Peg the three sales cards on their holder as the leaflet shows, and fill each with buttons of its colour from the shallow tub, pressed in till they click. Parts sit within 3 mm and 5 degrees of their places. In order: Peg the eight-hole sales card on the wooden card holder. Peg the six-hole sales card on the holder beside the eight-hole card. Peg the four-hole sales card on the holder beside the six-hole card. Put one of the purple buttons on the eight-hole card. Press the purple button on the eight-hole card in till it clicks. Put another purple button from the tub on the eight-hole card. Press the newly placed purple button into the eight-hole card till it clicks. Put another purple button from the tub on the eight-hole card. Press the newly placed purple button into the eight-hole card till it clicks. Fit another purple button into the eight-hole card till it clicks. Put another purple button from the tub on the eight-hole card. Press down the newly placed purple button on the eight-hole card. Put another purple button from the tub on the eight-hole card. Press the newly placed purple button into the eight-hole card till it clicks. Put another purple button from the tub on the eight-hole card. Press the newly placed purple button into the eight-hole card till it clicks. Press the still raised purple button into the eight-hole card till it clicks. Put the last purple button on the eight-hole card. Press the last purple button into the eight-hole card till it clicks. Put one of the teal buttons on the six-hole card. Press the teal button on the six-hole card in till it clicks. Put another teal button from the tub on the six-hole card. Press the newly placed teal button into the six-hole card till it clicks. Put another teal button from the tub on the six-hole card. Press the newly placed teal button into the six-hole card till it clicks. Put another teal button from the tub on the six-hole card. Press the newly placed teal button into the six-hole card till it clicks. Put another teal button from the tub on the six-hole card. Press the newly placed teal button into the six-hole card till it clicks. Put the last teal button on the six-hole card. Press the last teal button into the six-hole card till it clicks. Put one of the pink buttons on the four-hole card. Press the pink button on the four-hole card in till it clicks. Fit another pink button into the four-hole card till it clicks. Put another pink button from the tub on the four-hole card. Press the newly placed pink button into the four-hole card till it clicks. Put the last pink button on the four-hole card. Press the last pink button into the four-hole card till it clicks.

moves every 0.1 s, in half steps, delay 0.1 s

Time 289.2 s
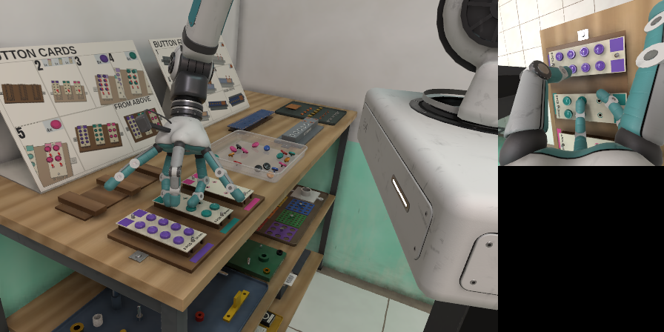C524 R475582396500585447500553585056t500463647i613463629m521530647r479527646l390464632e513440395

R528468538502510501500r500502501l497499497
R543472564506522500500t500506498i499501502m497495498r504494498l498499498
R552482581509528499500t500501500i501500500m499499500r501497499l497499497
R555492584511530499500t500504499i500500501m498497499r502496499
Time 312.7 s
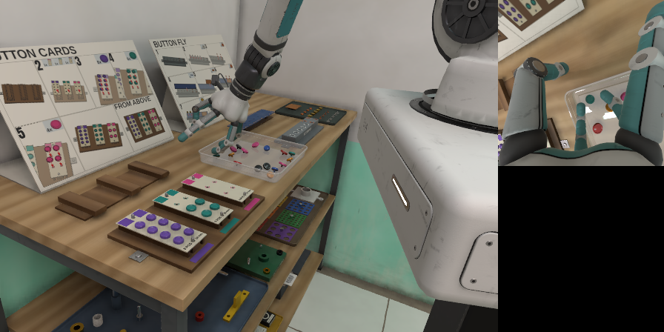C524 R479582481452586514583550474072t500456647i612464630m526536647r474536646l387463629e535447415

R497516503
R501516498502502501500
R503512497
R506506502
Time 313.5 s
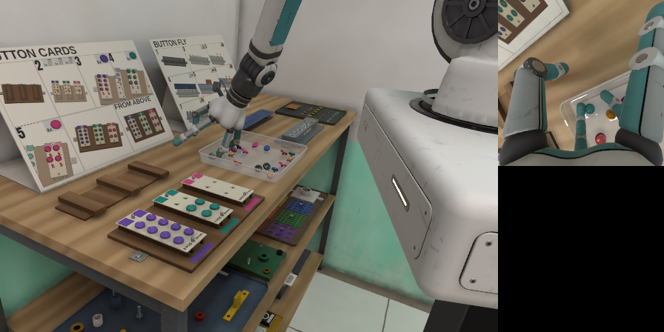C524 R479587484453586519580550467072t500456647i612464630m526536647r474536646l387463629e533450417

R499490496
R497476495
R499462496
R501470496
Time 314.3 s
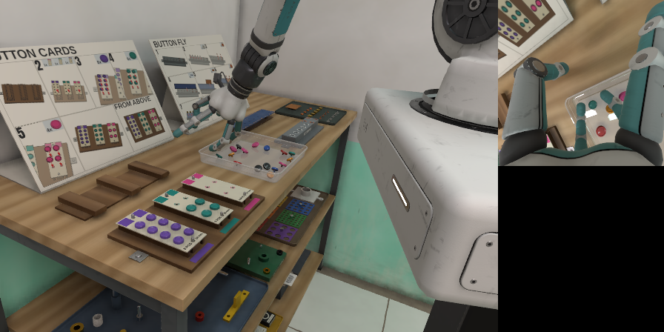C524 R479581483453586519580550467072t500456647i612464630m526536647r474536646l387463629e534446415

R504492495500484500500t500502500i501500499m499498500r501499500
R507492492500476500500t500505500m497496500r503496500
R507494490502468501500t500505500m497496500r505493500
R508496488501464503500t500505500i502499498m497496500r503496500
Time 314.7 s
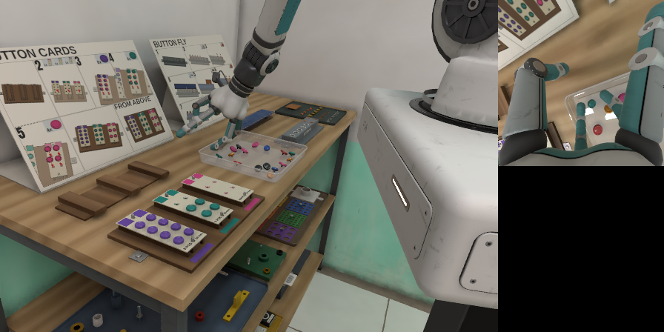C524 R480580483452586514583550475069t500458647i611464631m525534647r475535646l387463629e535446415

R506496487499464502500t500505500m497496500r503496500
R508496488499464502500t500505500m497496500r502497500
R508498488499464502500t500507498i500500499m496495498r504494498l502501502
R509500486499464502500t500501500i501500499m499499500r500499500l500500499
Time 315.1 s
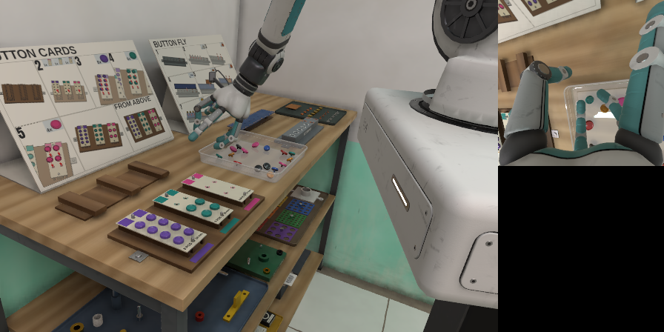C524 R481580480449586501586551498056t500464647i612464630m522529647r479529647l387463629e537449418

R509498486500464500500t500504499m498497499r502497499l501500500
R508498488500464500500t500498501m500500501r499501501l499499499
R508500488499464502500i503499497r500501501
R507502490499466502500l499500500
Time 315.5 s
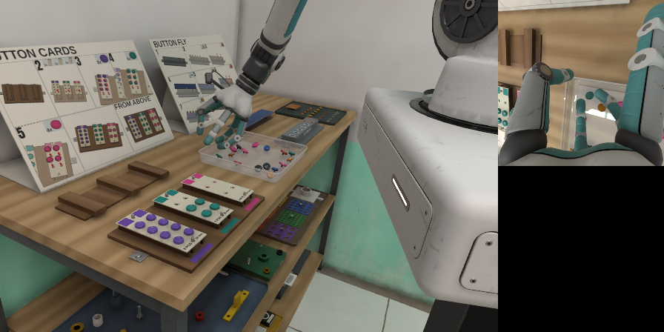C524 R482580477450586487583552521049t500468646i611464631m519527646r480526646l388464629e538452420

R509502490499466502500
R507502490499468502500
R505502491500474500500
R502504492500482500500
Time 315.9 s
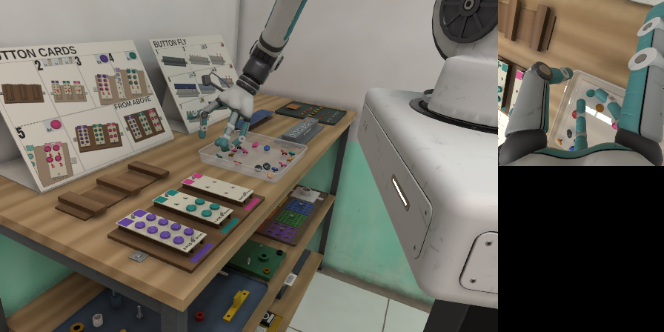C524 R484581475453585475574553541052t500466647i611464631m520527647r480528647l387463629e538457422

R503502497500488500500
R503502497
R503500499500498500500
R501498498
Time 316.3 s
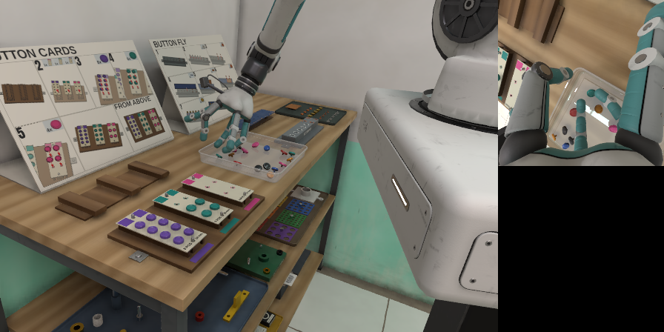C524 R485582474457585470570553548052t500466647i611464631m520527647r480528647l387463629e537459423

hold
R501500498
R497510495500498500500
R494522492500496500500
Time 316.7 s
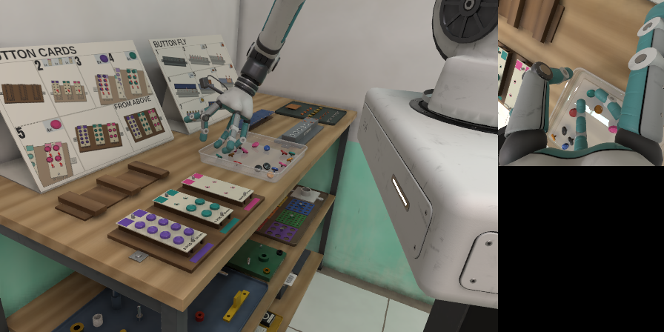C524 R484583474457585470570553548052t500466647i611464631m520527647r480528647l387463629e537459423

R495522494
R499516497t500502500i502499498m499498500r501498500
R503508499r501498499
R504504499t500503499i499500500m498498499r502497499l502501502
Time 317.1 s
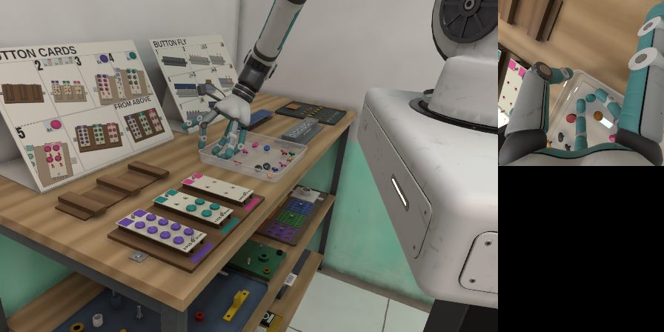C524 R483587474457585469569553549051t500467647i611464631m519527647r480527647l387463629e536463424

R506502502t500502500i501500499m498498500r502498500l500500499
R506502502t500505500m497496500r503496500l500500499
R506504500t500508500i503499497m495493500r505493500l499499499
R506502500t500510500m494491500r506491500
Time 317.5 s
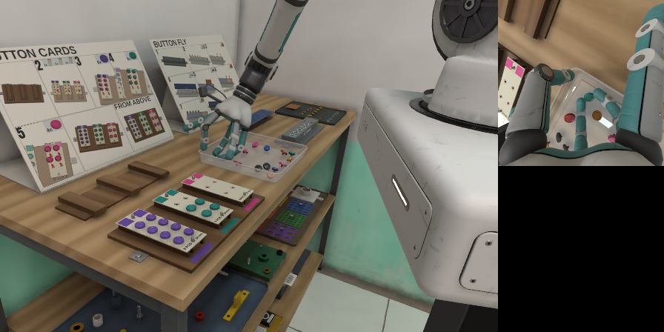C524 R484588474457585469569553549043t500471646i610464632m517524647r483524646l388464630e536464425

R506500500t500501499m498498499r501499499
Rt500502499i501500499m497498499r503498499l504501503
R501498498t500502499i499500500m496498498r504498498l504502504
Ri499500501
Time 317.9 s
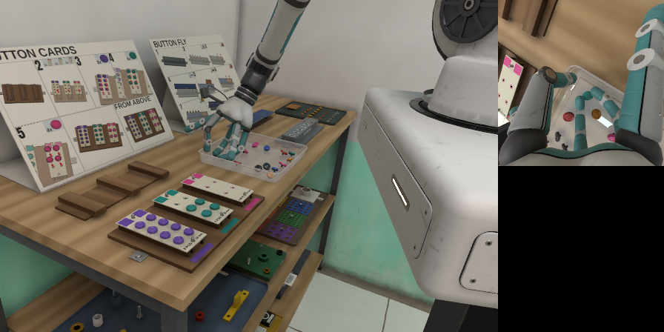C524 R485589475457585469569553549034t500476646i609465633m516519647r483520646l389464631e537464425

Rl505502504
Ri501500499l503501502
hold
R503494499l503501502
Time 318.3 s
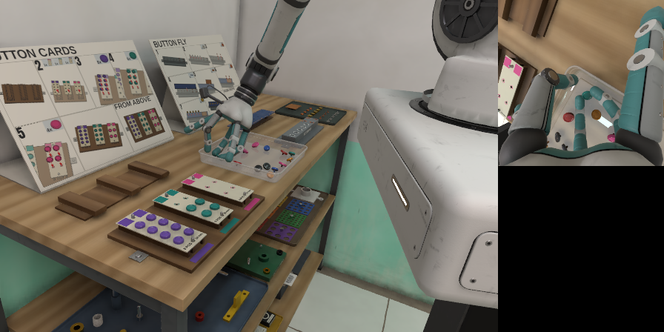C524 R485589474457585469569553549030t500479645i608465634m516517646r484518646l394466635e537464425

R503490499i498500501
R501486498i497501502
R501478498i496501503
R501470498
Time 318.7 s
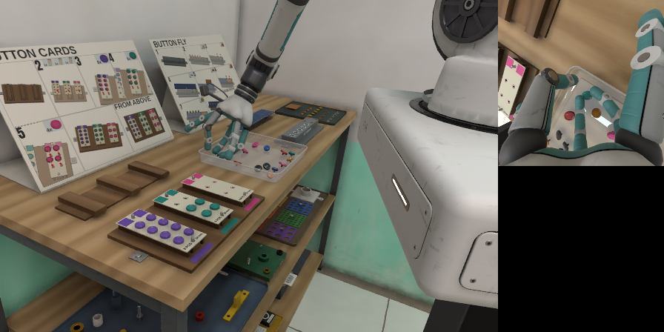C524 R485587475457585469569553549030t500479645i605466635m516517646r484518646l396466636e537463425

R503476499
hold
hold
hold
hold
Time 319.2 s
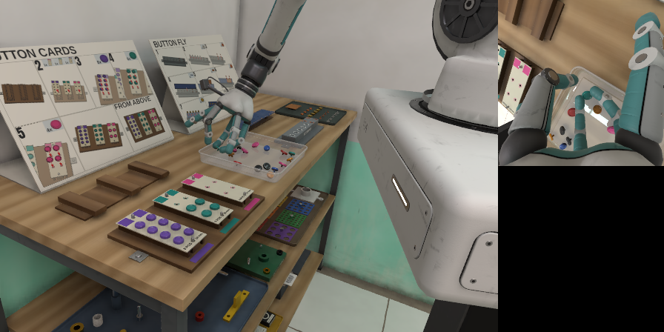C524 R485583475457585469569553549030t500479645i603466637m516517646r484518646l396466636e537461424

R501498496
hold
hold
R497484482503500499500
R493472462503502497500
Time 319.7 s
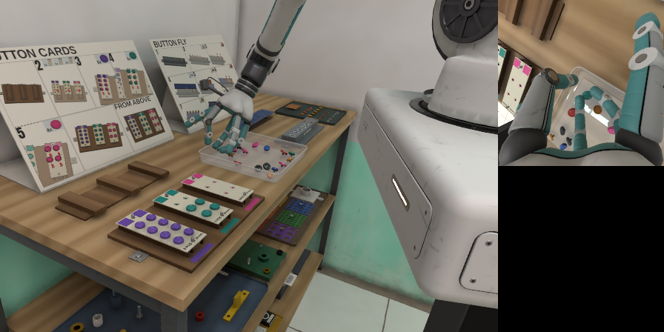C524 R485583474457585469569553549030t500479645i603466637m516517646r484518646l396466636e537461424

R487468435507506492500
R481474414508508488500
R478480403509510486500
R478488403509510486500
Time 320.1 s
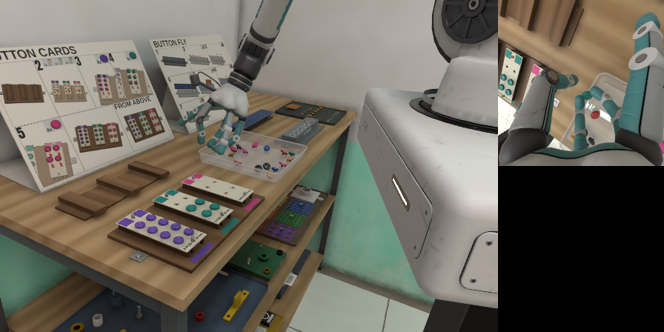C524 R481578457463590477576544548030t500479645i603466637m516517646r484518646l396466636e533444412

R478492403509508486500
R478494401509508486500
R478496401507508485500
R478498401506508487500
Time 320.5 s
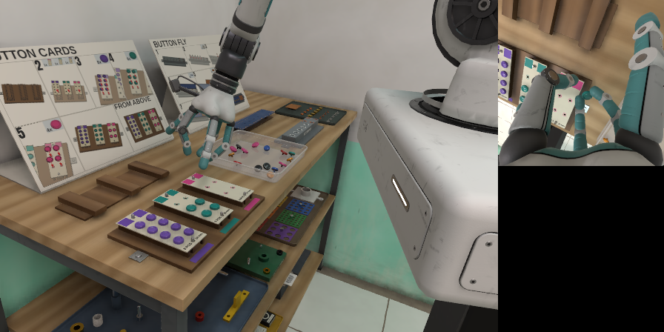C524 R477577440470594484582534546030t500479645i603466637m516517646r484518646l396466636e529435403

R480500404506508487500
R480504404507508485500
R480506408507508485500
R481508414506508487500
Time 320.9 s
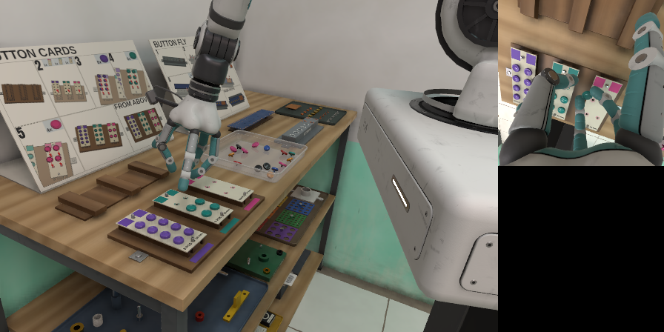C524 R472578419479597490588523542030t500479645i603466637m516517646r484518646l396466636e523429391

R484510430504506489500
R489510448503506490500
R494512465502504494500
R497512476
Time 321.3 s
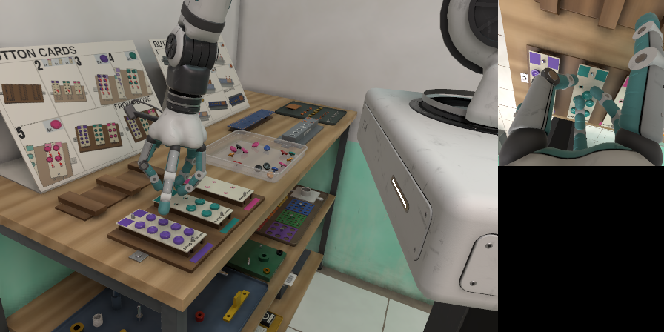C524 R469580406487599495591514538030t500479645i603466637m516517646r484518646l396466636e517428382

R499508489
R501502496
hold
hold
hold
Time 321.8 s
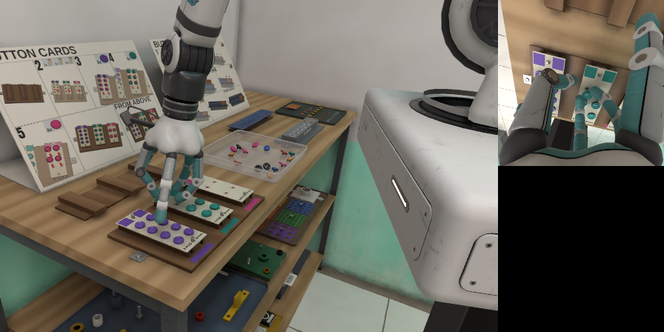C524 R469582404487599495591514538030t500479645i603466637m516517646r484518646l396466636e515429381

hold
R502500501
hold
hold
R502498501
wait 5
R502500501
R502508501
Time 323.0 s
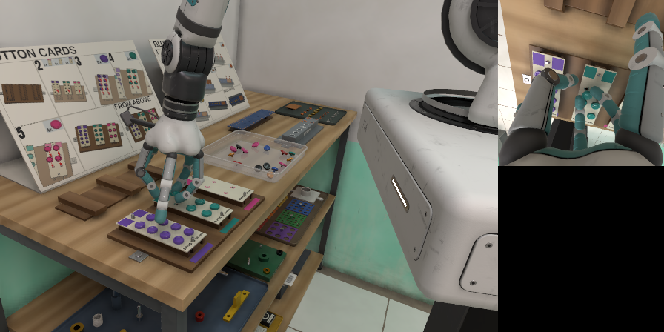C524 R469582404487599495591514538030t500479645i603466637m516517646r484518646l396466636e515429381

R501514498
R501514498
R503508499
hold
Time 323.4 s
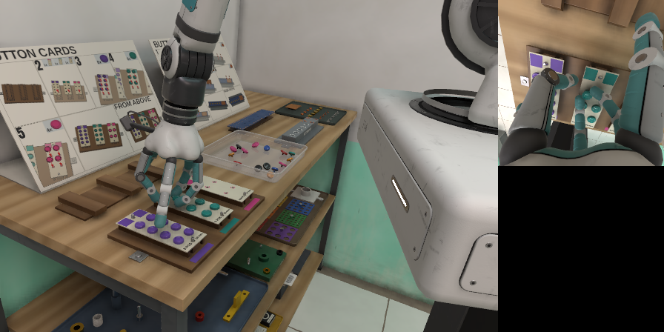C524 R469585404487599495591514538030t500479645i603466637m516517646r484518646l396466636e514431382

R502500501
R500498500t500499501i502499498m497500500r503500500l498499499
R499498497t500497501i506498495m498502500r502502500l494498495
R495498496t500492501i509497493m501506500r499505500l492497493
